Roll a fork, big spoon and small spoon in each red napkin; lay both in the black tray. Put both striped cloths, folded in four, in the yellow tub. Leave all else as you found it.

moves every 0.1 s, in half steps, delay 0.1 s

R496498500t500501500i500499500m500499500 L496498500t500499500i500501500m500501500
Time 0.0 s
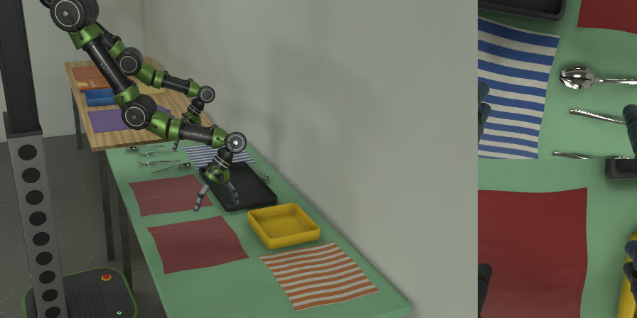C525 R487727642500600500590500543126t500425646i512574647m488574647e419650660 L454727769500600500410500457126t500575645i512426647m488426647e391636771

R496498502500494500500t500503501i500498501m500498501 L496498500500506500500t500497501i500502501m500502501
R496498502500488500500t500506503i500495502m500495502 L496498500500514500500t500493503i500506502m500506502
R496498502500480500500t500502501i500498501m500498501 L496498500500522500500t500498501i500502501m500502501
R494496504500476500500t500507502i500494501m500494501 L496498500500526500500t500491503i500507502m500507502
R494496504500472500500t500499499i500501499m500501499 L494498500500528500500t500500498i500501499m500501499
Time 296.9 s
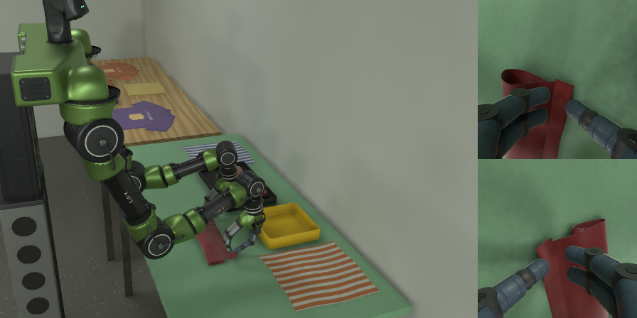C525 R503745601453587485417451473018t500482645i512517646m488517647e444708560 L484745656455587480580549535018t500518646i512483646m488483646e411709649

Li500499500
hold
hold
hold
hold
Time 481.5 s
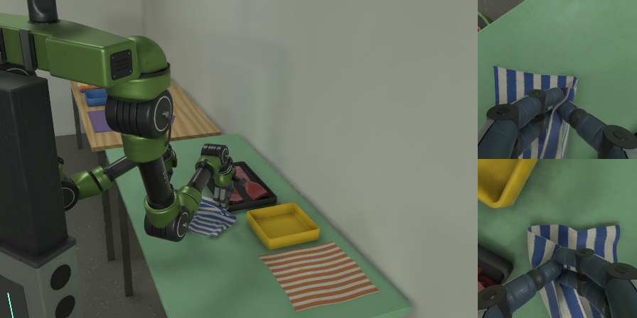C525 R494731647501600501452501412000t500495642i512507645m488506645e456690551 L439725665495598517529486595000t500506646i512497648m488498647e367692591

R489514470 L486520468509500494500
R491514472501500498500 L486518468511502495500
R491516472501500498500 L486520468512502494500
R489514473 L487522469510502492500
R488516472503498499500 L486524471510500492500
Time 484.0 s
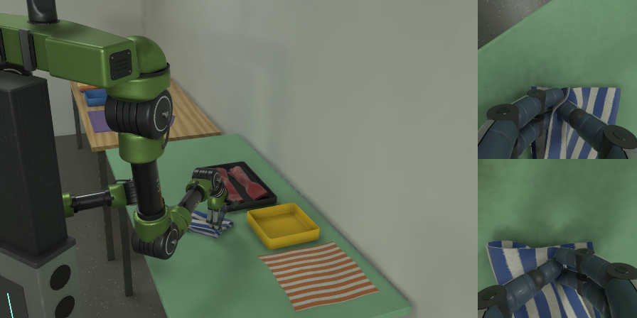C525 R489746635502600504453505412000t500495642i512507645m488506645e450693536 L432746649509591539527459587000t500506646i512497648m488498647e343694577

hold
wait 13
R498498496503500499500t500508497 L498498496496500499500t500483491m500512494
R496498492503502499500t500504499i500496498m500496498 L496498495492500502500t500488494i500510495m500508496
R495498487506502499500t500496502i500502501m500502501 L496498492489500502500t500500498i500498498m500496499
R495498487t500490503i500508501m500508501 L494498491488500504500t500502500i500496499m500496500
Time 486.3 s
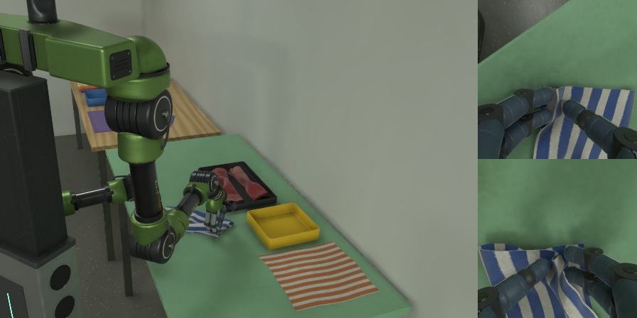C525 R488746632504600507452508413014t500484646i512515647m488515647e449694531 L431746646507595529528470591011t500515645i512487646m488487646e344694577

R489500478504500498500t500497500i500503500m500503500 L493498483485500504500t500504500i500496500
R490498476t500497500i500503500m500503500 L493498483488500504500t500504500i500496500m500495500
R488496475t500497500i500503500m500503500 L491496482488500504500t500504500i500496500m500496500
R488496475 L491496482489500502500
R490494476501500498500i500502500m500502500 L492494480489500502500
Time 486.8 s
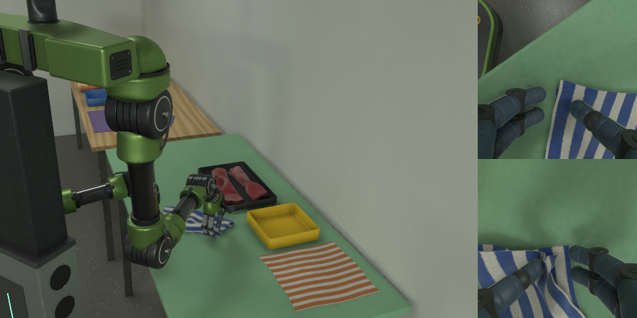C525 R486746628504599509452510413024t500478646i512520647m488520647e447694526 L429746643504598520528480594025t500522645i512480646m488480646e344694577

R489492473t500499500 L492492480488500504500
R491490474t500499500i500502500m500501500 L492488480489500505500t500501500i500499500m500499500
R490486476i500501500 L493484483491500503500
R490486479t500499500i500501500m500501500 L493482485491500503500t500501500m500499500
R491482482 L495480489
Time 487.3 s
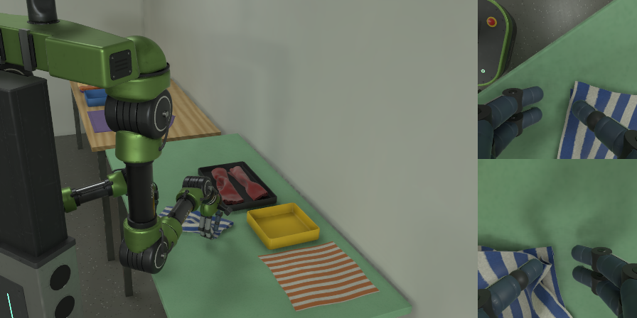C525 R484745623505599510452511413029t500477646i512522647m488522647e445694521 L428744639502599512529488595029t500524645i512478646m488478646e344694577

R493482483t500499500i500501500m500501500 L496480492493500503500t500501500i500499500m500499500
R493480485499500502500 L496480495
R495480487m500501500 L496480495494500501500m500499500
R495480489 L496480495
R495480489497500501500 L498480496
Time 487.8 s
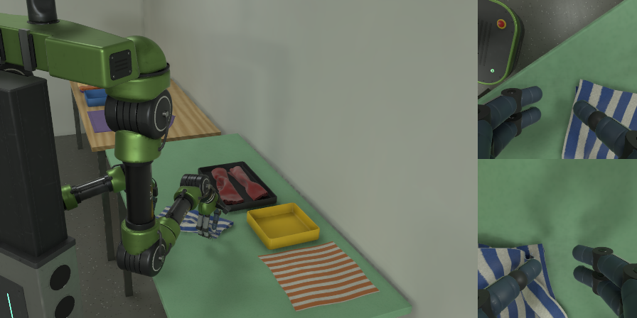C525 R483741620505599509452510413031t500475646i512523647m488523647e444694518 L427741638501600508529492595031t500525645i512477646m488477646e345694577

R497480491 L498480496497500501500
R496480492497500501500t500499500i500501500 L498480496497500501500t500501500i500499500m500499500
R497480493 L498480496
R497480493499500502500 L498482496
R498480496499500502500 L499482497
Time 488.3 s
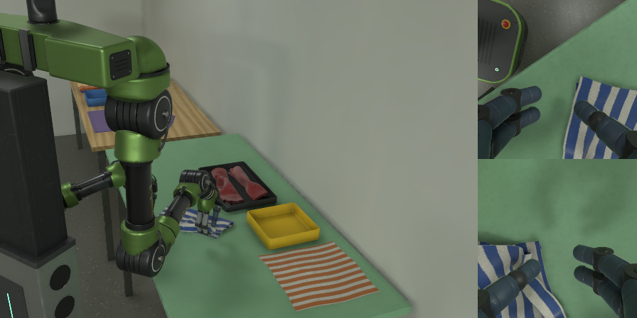C525 R482737619504600508452509413032t500475646i512524647m488524647e444694518 L427737637501600506529494596032t500525646i512476646m488476647e345694578

R498482496497500501500 L498482499499500502500
R498486496497500501500 L498486499
hold
R498496499
hold
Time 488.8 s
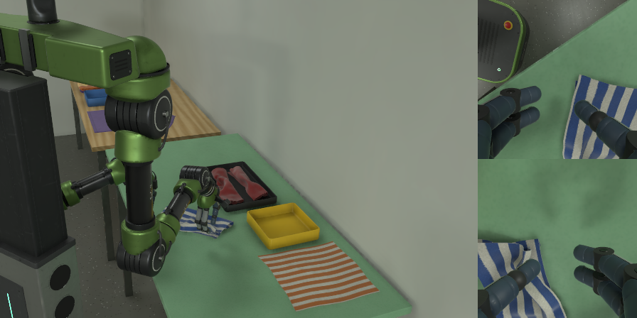C525 R482734618503600507452507413032t500474646i512524647m488524647e444694518 L427734637500600505529495596033t500526646i512476646m488475647e346694578

hold
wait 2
B502505494
B505515483
B510526469
B514536457
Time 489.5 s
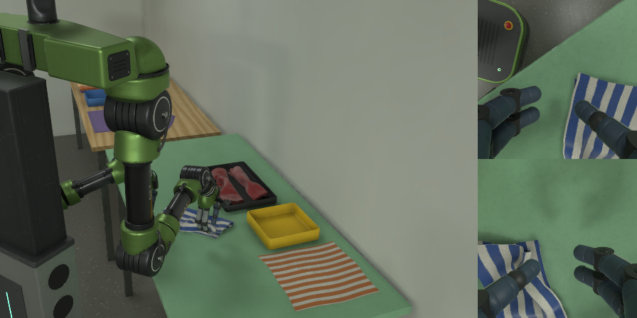C525 R483734618503600507450507414032t500474646i512524647m488524647e442694519 L428734637500600506531495595033t500526646i512476646m488475647e345694581

B518545446
B522552437
B525558430
B527561425
B527564421
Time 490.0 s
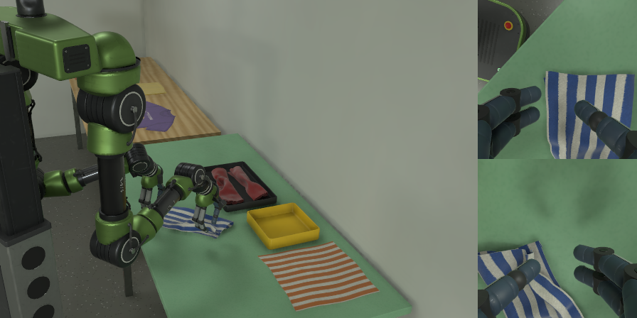C525 R482734619505600506434507425032t500474646i512524647m488524647e423694530 L432734649501600505549495587033t500526646i512476646m488475647e341694609

B528564420
B527563422
B526560427
B523555433
B520548441
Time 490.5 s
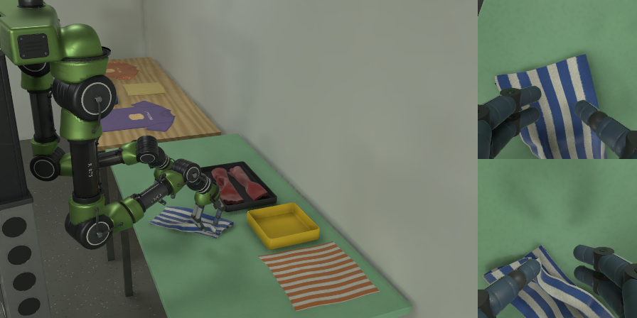C525 R482734620506600504416507446032t500474646i512524647m488524647e401694550 L442734663502600505571495570033t500526646i512476646m488475647e344694649

B517540451
B513531462
B508521475
B503510488
B499506492
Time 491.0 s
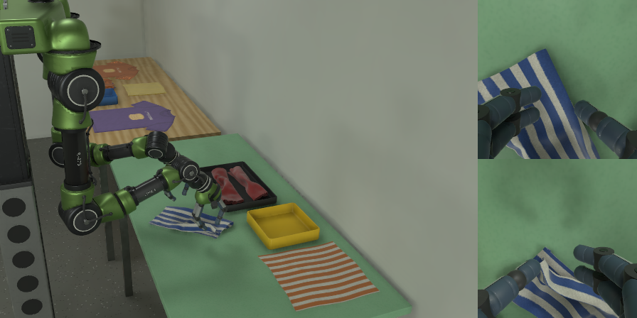C525 R483734621507600503408507460032t500474646i512524647m488524647e392694565 L451734670503600504582495558033t500526646i512476646m488475647e351694672

B496512486
B492523473
B489535461
B487545450
B485553440
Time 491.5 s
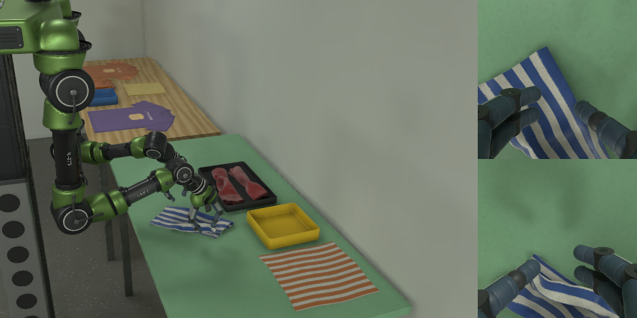C525 R478735617507600503406507467032t500474646i512524647m488524647e382694570 L449734668503600505586495551033t500526646i512476646m488475647e349694680

B484559432
B483564427
B482567423
B482567422
R499498503 B482567423
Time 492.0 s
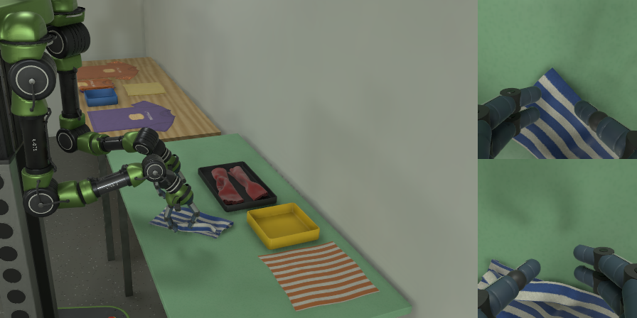C525 R457734616507600501401507491032t500474646i512524647m488524647e354694592 L442734672504600503596495529033t500526646i512476646m488475647e348694706

B483564427
B484559432
B485552439
B487544449
B489535460
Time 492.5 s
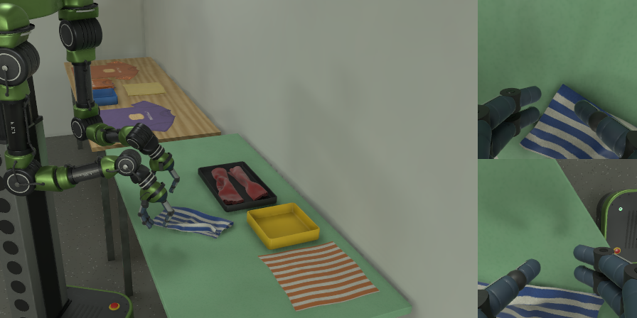C525 R437734619507600499402507516032t500474646i512524647m488524647e330694621 L436734677505600502600495504033t500526646i512476646m488475647e354694733

B492525472
B496513484
hold
hold
hold
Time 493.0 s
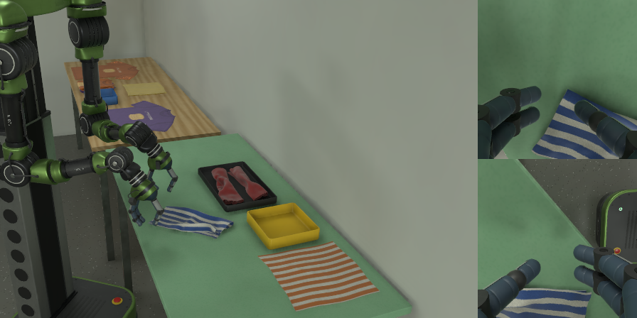C525 R430734621507600498404507525032t500474646i512524647m488524647e324694633 L435734679505600501600495495033t500526646i512476646m488475647e358694742

hold
hold
hold
hold
hold
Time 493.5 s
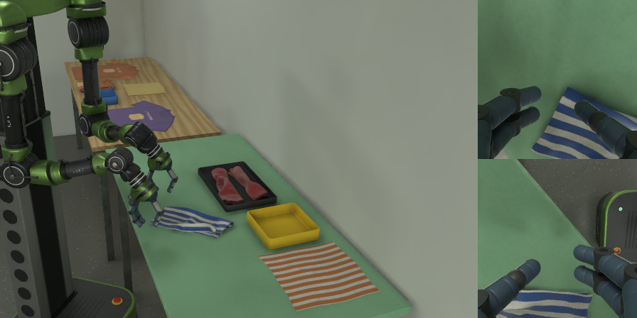C525 R430734620507600498403507525032t500474646i512524647m488524647e324694632 L435734678505600502600495495033t500526646i512476646m488475647e358694742

hold
R504500502m500501500 L504498499i500499500
R508498506t500499500i500501500 L509498498498502501500t500501500m500499500
R515498511501502502500 L516498497498504501500
R517498514m500501500 L520500496497506500500i500499500
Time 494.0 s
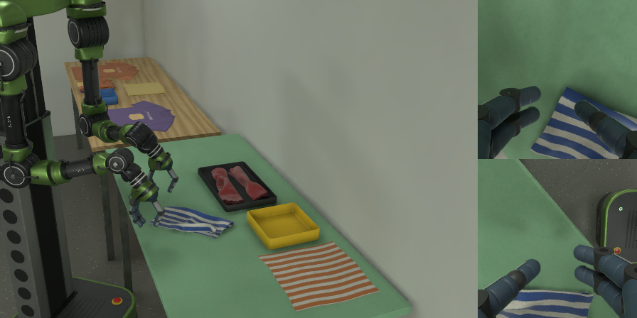C525 R431734620507600498403507525033t500474646i512524647m488524647e325694632 L435734678505600502600495495033t500526646i512475646m488475647e358694741

R522500516504504502500 L523500493497506500500
R524500516t500499500i500501500m500502500 L527500492496506501500t500501500i500499500m500499500
R530500519504504502500 L530500489496508501500
R533500522504504502500t500498500i500502500 L535500488496510501500t500501500i500499500m500498500
R538500525504504502500t500499500 L539500487494510502500t500501500i500499500m500499500
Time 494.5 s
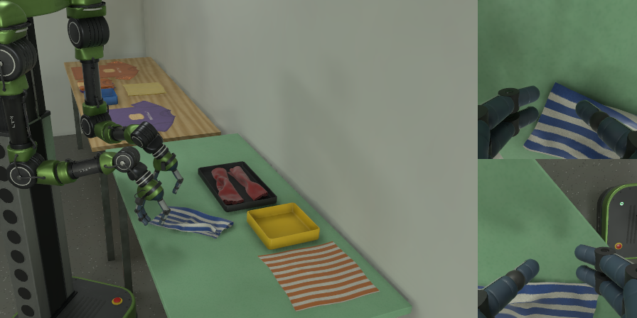C525 R435734623506600500404506527036t500473646i512526647m488526647e330694632 L440734676504600499600496491036t500527646i512474646m488474647e360694739

R539500527505504503500t500499500m500501500 L544500483494512502500t500502500i500498500m500499500
R543502528505506503500 L547504480495512504500t500501500m500499500
R545504530505506503500t500498500i500501500m500502500 L551504476495514504500t500501500m500498500
R546504531507508502500 L553506475494516502500t500501500i500499500
R545506533507506502500i500502500 L553504472493516504500i500499500
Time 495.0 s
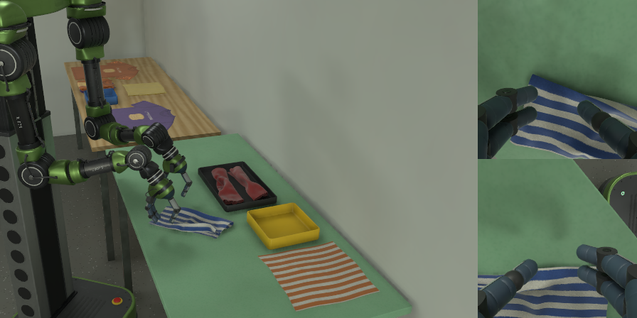C525 R444735628504600503405503531039t500471646i512527647m488527647e339694632 L449735673501600496599498483039t500529646i512472646m488472647e366694734

R543506534507508502500 L552506471493516504500t500501500i500499500
R542506533506506500500m500501499 L549506468494516502500t500501500i500499500m500499500
R542508533506508500500 L548510466494518502500t500501500i500499500
R539512532507508499500t500499500m500501500 L546512462495520504500t500501500i500499500m500499500
R535516531507508499500m500501500 L544516462495520504500t500501500i500499500
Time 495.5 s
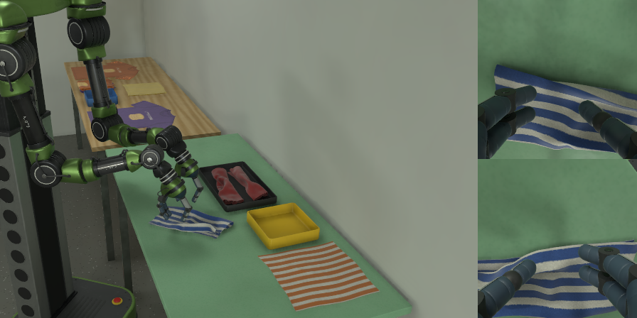C525 R453737634503600507406500535042t500470646i512529647m488529647e349692633 L459737666498600492596500472042t500530646i512471646m488471647e375692727

R531518529507506499500i500501499 L539518463495518504500
R524520524506506500500 L530520471495514504500
R516522518i500501500 L523520477496510501500
R511522512 L514522485
R504522507 L508522491
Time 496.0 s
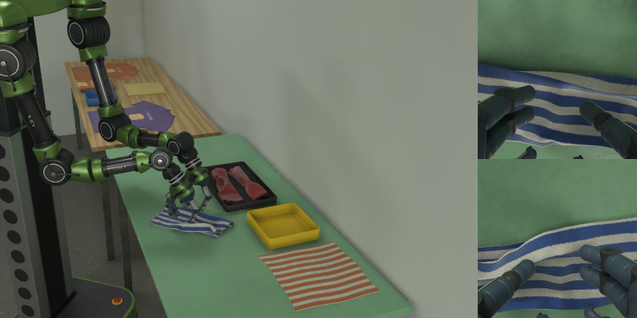C525 R459740640503599512408498539043t500469646i512530646m488530647e355691634 L467740660494599490592502461043t500531646i512470646m488470647e383690722

R501522504 L503522495
R500522503 L503520497500500500500
R500522503 L502522499
R500518503 L500518500
R498512501 L498514501
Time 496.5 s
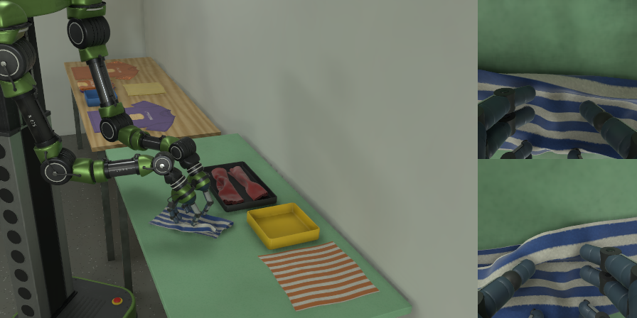C525 R460745641503599512408498540044t500469646i512530647m488530647e356691634 L468745658494599489592502460043t500531646i512470646m488470647e385689721

hold
hold
hold
hold
R498502501 L497500500
R498504501 L497502500
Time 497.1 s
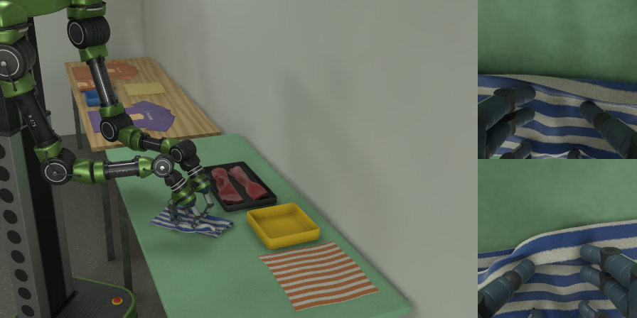C525 R460747641503599512408498540044t500469646i512530647m488530647e356691634 L468747658493599489592502460043t500531646i512470646m488470647e385689721

R498504501 L497504500
R498504501 L498504501
hold
hold
hold
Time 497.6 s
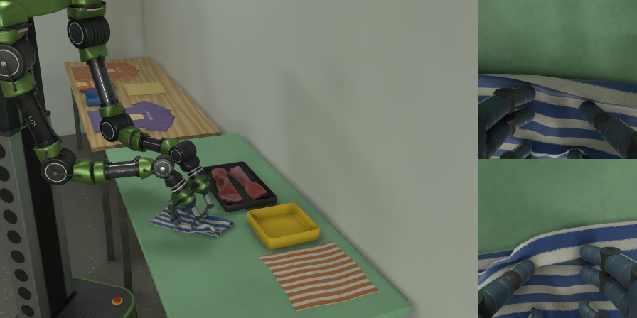C525 R460748641503599512408498540044t500469646i512530647m488530647e356691634 L468748658493599489592502460043t500531646i512470646m488470647e385689721

hold
R498502501 L497500500
R498504501 L497504500
R498506501 L497506500
R498508501 L497508500
R498508501 L499508498
R498510501 L499508498
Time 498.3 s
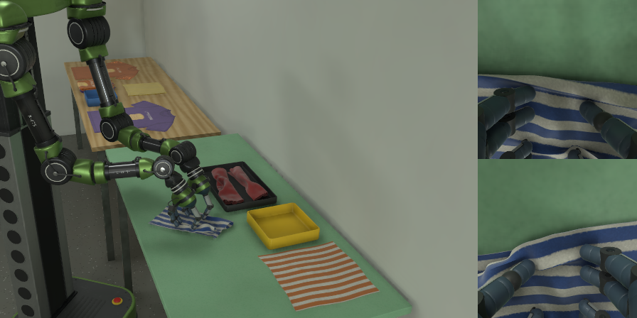C525 R460749641503599512408498540043t500469646i512530647m488530647e356691634 L468749658493599490592502460043t500531646i512470646m488470647e385689721

R498508501t500503500i500498500m500498500 Lt500497499i500501500m500502499
R498506501t500507498i500495499m500495499 Lt500493499i500505500m500505499
Rt500511497i500492498m500492498 Lt500489497i500508499m500508498
Rt500510498i500492499 Lt500489497i500510498m500508498
Rt500511497i500490498m500492498 Lt500489497i500512498m500509498
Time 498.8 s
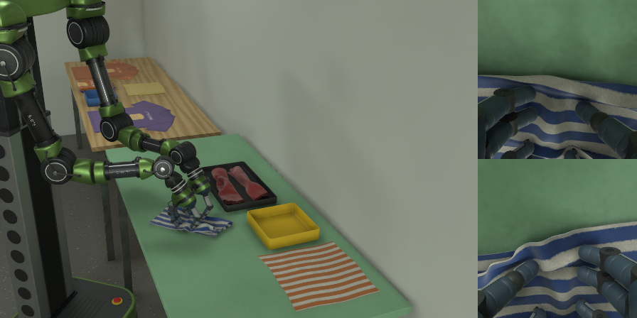C525 R460749641503599512408498540034t500475644i512528645m488525646e356690634 L468749658493599490592502460034t500525644i512472646m488475646e385689721

Rt500506499i500492500m500494500 Lt500495499i500508499m500506499
R499504498t500505499i500493500m500495500 Lt500496500i500506500m500505500
Rt500501501i500497501 Lt500500501i500503501m500502501
R497504500t500499502m500500501 Lt500502502i500501502m500500502
R498506501t500498502 L497506500m500499501
Rt500498501i500500501 Lm500499501
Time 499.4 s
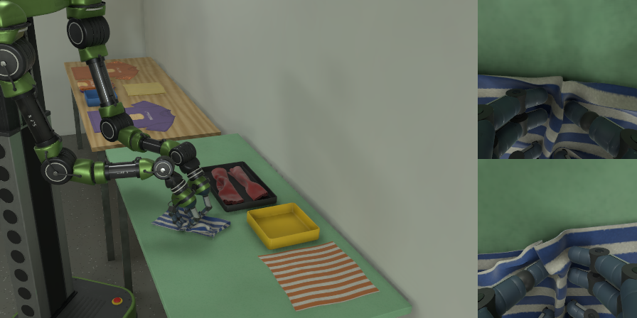C525 R460749641503599512408498540017t500484643i512519645m488517645e356690634 L468749658493599490592502460016t500516643i512482645m488483645e385689721

Rt500498501 Lt500502501i500499501
R500506500m500501500 L498506501m500499500
Rt500496502i500502502m500502501 Lt500503501i500497501m500498500
Ri500501502 Li500498502m500498501
Rt500495502 Lt500504501i500498502m500498501
R497506500t500500501i500501501m500499500 Lt500501500m500501500
Rt500505499i500497500m500495499 Lt500493498i500503500m500506498
Rt500510496i500494498m500491497 Lt500487495i500507498m500511496
R497504500t500509497i500494499 Lt500487495i500509497m500511496
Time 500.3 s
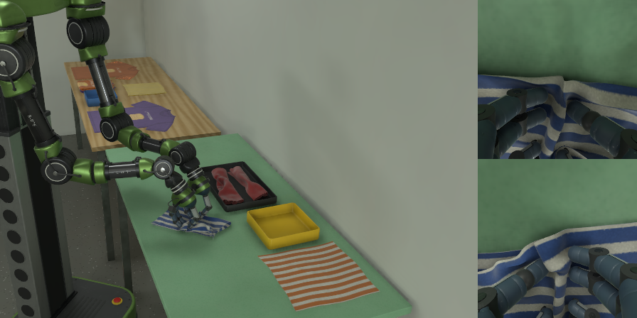C525 R460749641503599512408498540016t500485644i512519645m488517646e356690634 L468749658494599490592502460015t500515643i512483645m488484645e385689721

Rt500509496i500492498m500492497 Lt500491497i500508498m500508498
R500504500t500506498m500495499 Lt500495499i500506499m500505499
Rt500503499i500495499m500497500 Lt500497500i500504500m500503500
R497504500t500500501i500498500m500500501 L497504500t500499501i500502501m500501500
R497504500t500498502i500500501m500501501 L497506500t500501502i500500502m500500501
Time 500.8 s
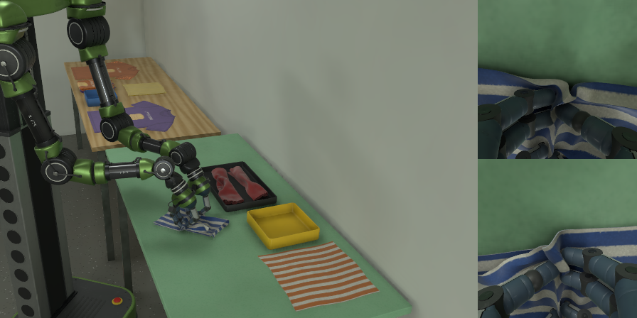C525 R460749641503599512408498540000t500493641i512512644m488509644e356690634 L468749658494599490592502460000t500507641i512490643m488492644e385689721

Rt500497502i500501502m500502501 Lt500503502i500499502m500499501
R500506500t500496502i500502502m500502501 Lt500503502i500498502m500498501
Rm500502501 Lt500503502m500498501
R500508500t500497502i500503502m500502501 Lt500503502i500497502
Rt500497502i500503502 Lm500498501
R497506500t500499501i500502502m500500501 L498506501t500503501
Lt500504502m500498501
Rt500502500i500499501m500497499 Lt500503501i500495502
Rt500506497i500495499m500493497 Lt500499500i500498502m500502500
Rt500506497m500493497 Lt500495498i500502500m500505498
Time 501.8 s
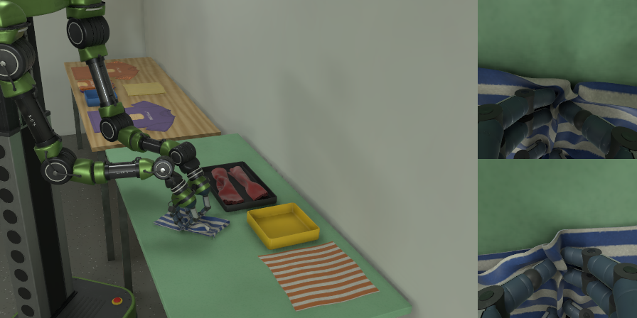C525 R460749641503599512408498540004t500491644i512512645m488512646e356690634 L468749658494599490592502460004t500510644i512489644m488488646e385689721

Rt500504498 Lt500494498i500503500m500506498
Rt500507497i500493499m500494498 Lt500490496i500506499m500508497
Rt500509496i500492498m500493497 Lt500490495i500507498m500508497
Lt500490495i500507498m500508497
Li500507498m500508497
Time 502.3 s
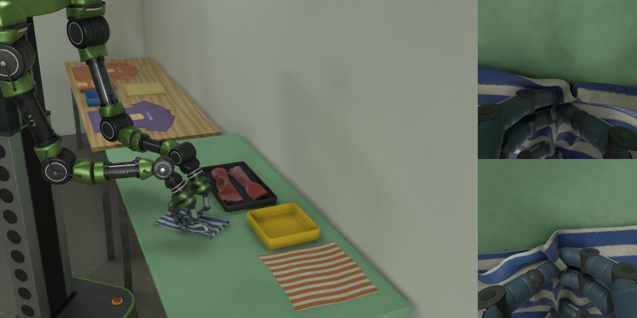C525 R460749641503599512408498540000t500494642i512510644m488507644e356690634 L468749658494599490592502460000t500506643i512491644m488492645e385689721

Rt500509496
L497508500
hold
Rm500493497
L498506501
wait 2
R500500500 L498500501
R500494500 L497494503
R500488500 L498488501
R497480500i500493498 L498480501
R497472500 L497472500t500491496m500508497
R496466501 L496466501i500507498
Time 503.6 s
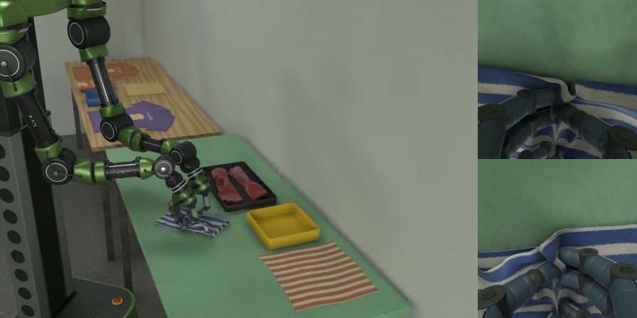C525 R460748641503599512408498540000t500494642i512509644m488507644e356691634 L468748658493599490592502460000t500505642i512491644m488493645e385689721

R497464500 L496464501
R497462500 L498460501t500491496
R500460500 L498460501m500509496
R500458500 L500458500t500490496i500508497
R498460501 L498460501
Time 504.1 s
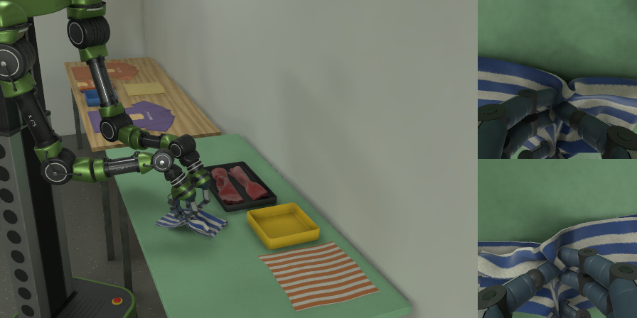C525 R460741641503599512408498540000t500494642i512509644m488507644e356691634 L468741658494599489592502460000t500505642i512491645m488493645e385689721

R497462500 L498462501
R497466500 L498466501t500490495
R497470500 L498470501m500510496
R497474500 L498474501
R498478501 L498478501
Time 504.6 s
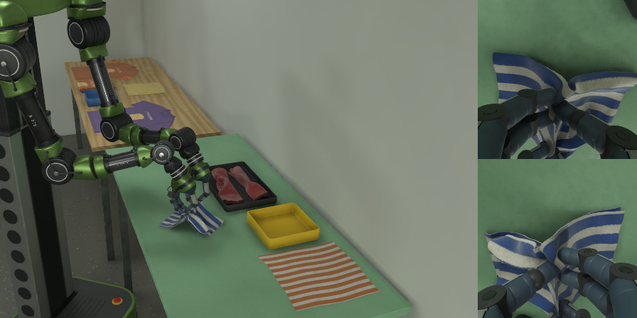C525 R460734641503599512408498540000t500494642i512509644m488508644e356690634 L468734658494599489592502460000t500504643i512491645m488493645e385689721

hold
hold
hold
hold
hold
R497488500 L498488501500502500500
